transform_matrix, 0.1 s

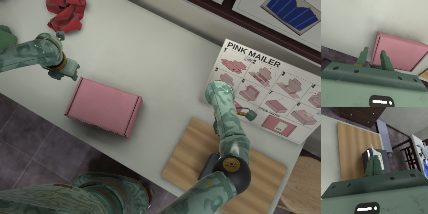R 348 -520 148, -72 -42 -55, -67 25 70, 0. L 512 86 168, 0 1 -100, -16 -99 -1, 36. Base. Camera 214 -305 1135, 24 5 -97, 17 -99 -1
right matrix: 0.158 -0.672 -0.724 0.348 -0.873 0.247 -0.420 -0.520 0.461 0.698 -0.548 0.148; gripper: 0.000
left matrix: 0.987 -0.163 -0.001 0.512 -0.163 -0.987 0.014 0.086 -0.003 -0.014 -1.000 0.168; gripper: 0.036
base: 0.000 0.000 0.000

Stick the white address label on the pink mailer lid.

right matrix: 0.156 -0.671 -0.725 0.364 -0.874 0.249 -0.418 -0.525 0.461 0.699 -0.547 0.187
left matrix: 0.987 -0.163 -0.001 0.512 -0.163 -0.987 0.014 0.086 -0.004 -0.014 -1.000 0.168
